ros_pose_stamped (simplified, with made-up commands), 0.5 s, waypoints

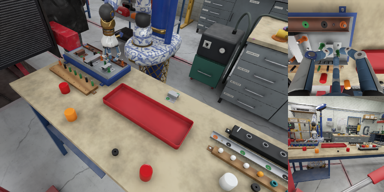R 437 59 73, 1 0 -100, 50 86 0, 21, tips 0 -18 147, 16 9 147, -16 10 146. Base. Camera 999 683 611, -58 -39 -71, -60 80 5
pose: {position: {x: 0.4371, y: 0.0588, z: 0.0728}, orientation: {x: 0.262, y: 0.965, z: 0.000, w: 0.007}}
gripper: {position: 0.0207}
thumb: {thumb_x: 0.0000, thumb_y: -0.0180, thumb_z: 0.1466}
index: {index_x: 0.0162, index_y: 0.0093, index_z: 0.1466}
middle: {middle_x: -0.0157, middle_y: 0.0095, middle_z: 0.1464}
base: {forward: 0.0000, left: 0.0000, turn_left: 0.000}

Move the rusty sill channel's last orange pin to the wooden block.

pose: {position: {x: 0.3688, y: 0.0802, z: 0.0464}, orientation: {x: 0.261, y: 0.965, z: -0.001, w: 0.002}}
gripper: {position: 0.0212}
thumb: {thumb_x: 0.0000, thumb_y: -0.0181, thumb_z: 0.1466}
index: {index_x: 0.0161, index_y: 0.0092, index_z: 0.1466}
middle: {middle_x: -0.0157, middle_y: 0.0097, middle_z: 0.1463}
base: {forward: 0.0000, left: -0.0001, turn_left: 0.000}
